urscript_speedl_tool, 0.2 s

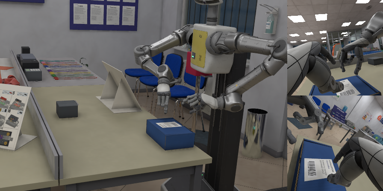R 143 526 1759, 4 97 -25, -13 -24 -96, 22, tips 14 23 135, 16 75 136, 7 47 80, -10 44 71. L 252 492 1730, -75 60 27, 66 67 35, 37, tips 13 -14 135, 16 -87 135, 7 -47 80, -11 -44 71. Base. Camera 667, 1 25 97, 100 -5 0

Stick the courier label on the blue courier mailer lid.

speedl(in_tool([-0.034, -0.153, -0.137, 0.00, 0.00, 0.00]), a=5) # right
rq_move(174) # right
set_thumb([-0.006, -0.034, 0.002]) # right
set_index([-0.002, 0.039, 0.000]) # right
set_middle([0.000, 0.000, 0.000]) # right
set_ring([0.000, 0.000, 0.000]) # right
speedl(in_tool([0.012, -0.019, -0.017, 0.00, 0.00, 0.00]), a=5) # left
rq_move(150) # left
set_thumb([0.000, 0.000, 0.000]) # left
set_index([0.000, 0.000, 0.000]) # left
set_middle([0.000, 0.000, 0.000]) # left
set_ring([0.000, 0.000, 0.000]) # left
set_base([0.000, 0.000, 0.00])
